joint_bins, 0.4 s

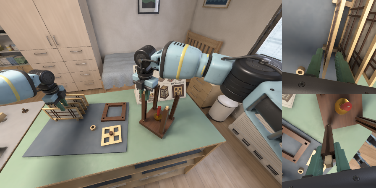R joints 114 11 -96 72 -81 88 100, 538 -29 246, -1 0 -100, -63 -78 1, 22. L joints 108 49 -108 61 100 -75 -78, 577 452 138, 1 -1 -100, 100 2 1, 26. Torso joints 478. Base. Camera 148 -2 607, 75 -2 -66, -2 -100 0

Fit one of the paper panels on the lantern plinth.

124 128 126 129 125 124 128 0 121 125 128 124 128 134 126 60 128 128 128 128
